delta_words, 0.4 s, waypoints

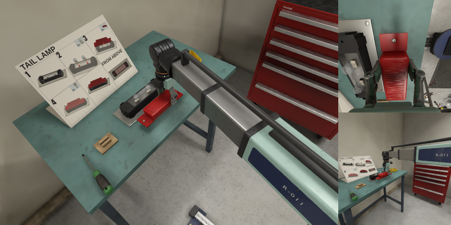R -53 671 616, 0 100 0, 75 0 -66, 57. Base. Camera 733, -5 78 62, 100 7 0

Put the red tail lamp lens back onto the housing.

R left 66 up 41 away 60 tipaway 0 close 11 B500500500
